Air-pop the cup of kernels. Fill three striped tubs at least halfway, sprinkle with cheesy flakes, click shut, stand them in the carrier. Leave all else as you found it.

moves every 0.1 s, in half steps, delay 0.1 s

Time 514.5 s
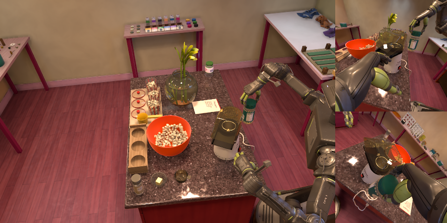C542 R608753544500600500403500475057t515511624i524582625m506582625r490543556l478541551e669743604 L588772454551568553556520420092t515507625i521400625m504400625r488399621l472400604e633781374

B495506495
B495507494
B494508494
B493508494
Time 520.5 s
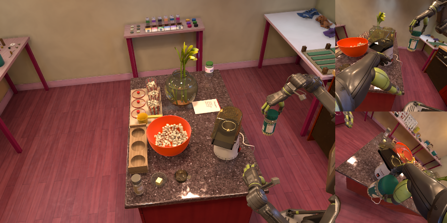C542 R632753517500600500400500492057t515511624i524582625m506582625r490543556l478541551e702743567 L596772432559568543541520411092t515507625i521400625m504400625r488399621l472400604e626781346

B494507495
B495506495
B496505496
B498503498
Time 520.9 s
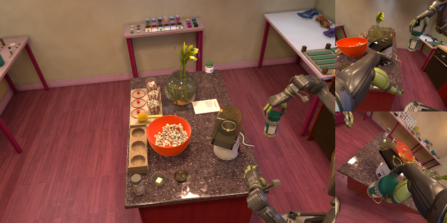C542 R634753515500600500400500494057t515511624i524582625m506582625r490543556l478541551e705743563 L597772430560568542540520410092t515507625i521400625m504400625r488399621l472400604e625781344

hold
B500503497
B499509492
B498516486
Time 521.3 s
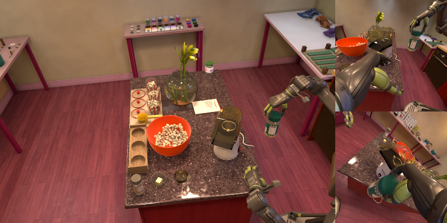C542 R634753514500600500400500494057t515511624i524582625m506582625r490543556l478541551e706743562 L597772430560568541539520410092t515507625i521400625m504400625r488399621l472400604e625781343

B497523481
B496530476
B495536471
B495541466
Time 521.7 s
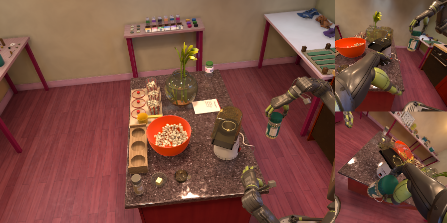C542 R635753510500600500400500500057t515511624i524582625m506582625r490543556l478541551e709743553 L593772429563568538534520408092t515507625i521400625m504400625r488399621l472400604e616781339

B496546462
B495551459
B495555456
B495557453
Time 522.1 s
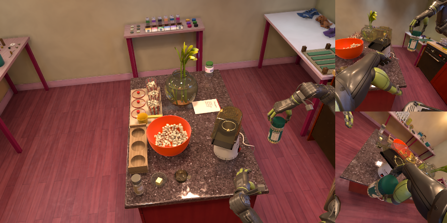C542 R635753501500600500401500511057t515511624i524582625m506582625r490543556l478541551e713743536 L585772424566568531524520405092t515507625i521400625m504400625r488399621l472400604e597781333

B495559451
B494560450
B494561450
B495561450
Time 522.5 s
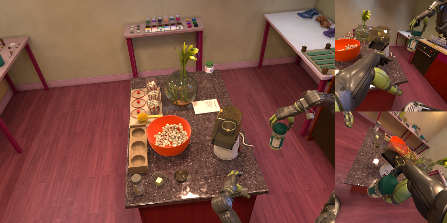C542 R634753488500600500403500526057t515511624i524582625m506582625r490543556l478541551e717743512 L572772420570568521509520402092t515507625i521400625m504400625r488399621l472400604e572781329

B495560451
B495558452
B495555454
B495551458
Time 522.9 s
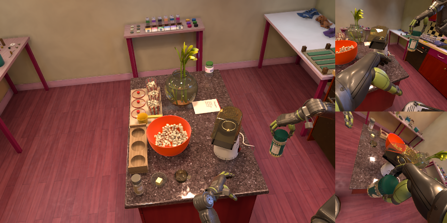C542 R630753477500600500408500540057t515511624i524582625m506582625r490543556l478541551e716743487 L559772418573568510495520402092t515507625i521400625m504400625r488399621l472400604e545781328

B495547462
B495542465
B496537469
B497531474
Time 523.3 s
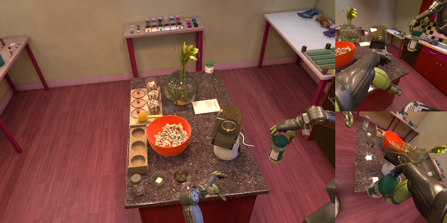C542 R627753468500600500414500551057t515511624i524582625m506582625r490543556l478541551e713743468 L549772418573568501483520404092t515507625i521400625m504400625r488399621l472400604e524781331

B497525479
B498518485
Rt503533493i497483498m500483496 B498511491
B499505496
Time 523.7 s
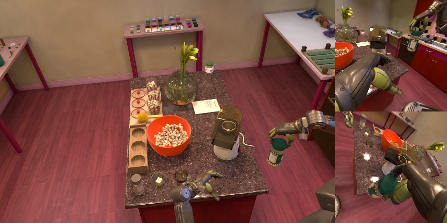C542 R624753463500600500417500556057t515511624i524582625m506582625r490543556l478541551e711743458 L544773419573568496477520405092t515507625i521400625m504400625r488399621l472400604e513781333

B500504497
Rt503535493m500482496 B501509494
Rt502536492i498482497 B502516489
B502524485
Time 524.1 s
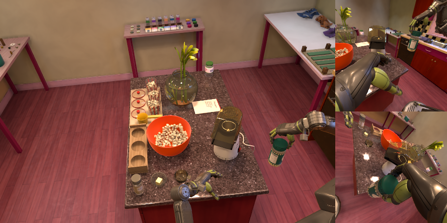C542 R625753463500600500418500557057t516511624i523582625m506582625r490543556l478541551e710743456 L544772420573568495475520405092t515507625i521400625m504400625r488399621l472400604e510781334

B503531481
B503537477
B504541473
B505546470
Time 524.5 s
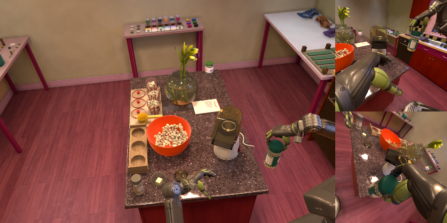C542 R618753460500600500421500562057t516510624i523582625m506582625r490543556l478541551e703743448 L534772421573568491470520407092t515507625i521400625m504400625r488399621l472400604e497781338

B505550467
Rt501535493 B506553465
B506556463
B506559462
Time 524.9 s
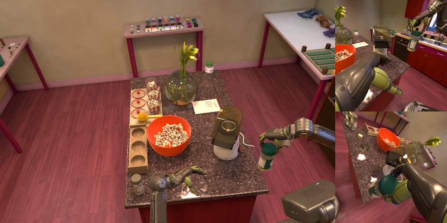C542 R608753456500600500428500569057t516510624i523582625m506582625r490543556l478541551e691743436 L521772426571568484461520410092t515507625i521400625m504400625r488399621l472400604e476781346

Rt502534493i499483498 B507560460
B507561460
B507560461
B506559462
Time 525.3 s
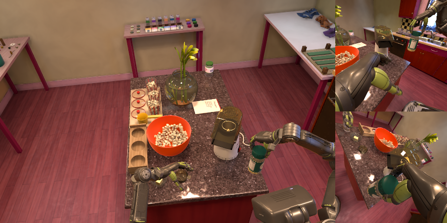C542 R595753452500600500437500577057t515510624i523582625m506582625r490543556l478541551e676743423 L505772433569568476450520415092t515507625i521400625m504400625r488399621l472400604e451781360

B506557463
B506554464
B506551466
B505547469
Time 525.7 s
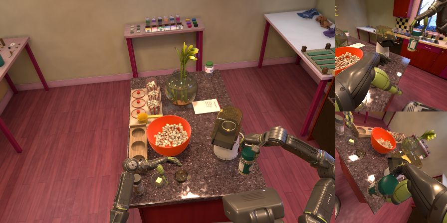C542 R582753451500600500446500584057t515510624i523582625m506582625r490543556l478541551e659743412 L491772442566568468441520422092t515507625i521400625m504400625r488399621l472400604e429781375

B504542473
B503536476
B503530480
B502525484
